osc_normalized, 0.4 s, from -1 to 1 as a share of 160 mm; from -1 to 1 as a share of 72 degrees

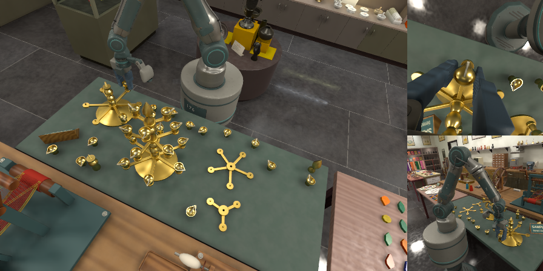R 318 -301 89, 0 3 -100, -16 99 3, 36. Base. Camera 869 425 878, -53 -26 -81, -54 83 9

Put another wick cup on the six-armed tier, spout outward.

[-0.001, 0.003, -0.074, 0.000, 0.000, 0.000, 0.27, 0.000, 0.000, 0.000]
